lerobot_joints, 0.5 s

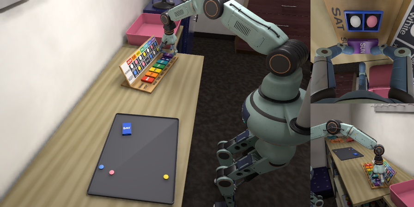R joints 35 58 55 -5 56 9, 517 -429 36, -3 -17 -98, 76 -64 9, 44, tips 0 -30 134, 25 15 133, -27 16 133. Torso joints 271. Base. Camera 302 917 741, 17 -75 -64, -97 -23 0
{"j1.pos": 35.2, "j2.pos": 58.2, "j3.pos": 54.9, "j4.pos": -5.4, "j5.pos": 56.1, "j6.pos": 8.6, "grip.pos": 31, "thumb_x.pos": 0.0, "thumb_y.pos": -29.7, "thumb_z.pos": 133.6, "index_x.pos": 25.3, "index_y.pos": 14.8, "index_z.pos": 133.4, "middle_x.pos": -26.8, "middle_y.pos": 15.8, "middle_z.pos": 132.6, "t1.pos": 271.4, "forward.pos": 0.0, "left.pos": 0.0, "turn_left.pos": 0.0}

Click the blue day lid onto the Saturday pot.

{"j1.pos": 32.5, "j2.pos": 50.9, "j3.pos": 62.3, "j4.pos": -6.4, "j5.pos": 55.7, "j6.pos": 12.1, "grip.pos": 59, "thumb_x.pos": 0.0, "thumb_y.pos": -50.1, "thumb_z.pos": 146.4, "index_x.pos": 45.2, "index_y.pos": 25.1, "index_z.pos": 147.5, "middle_x.pos": -43.5, "middle_y.pos": 25.2, "middle_z.pos": 146.5, "t1.pos": 271.8, "forward.pos": 0.2, "left.pos": -0.1, "turn_left.pos": 0.0}
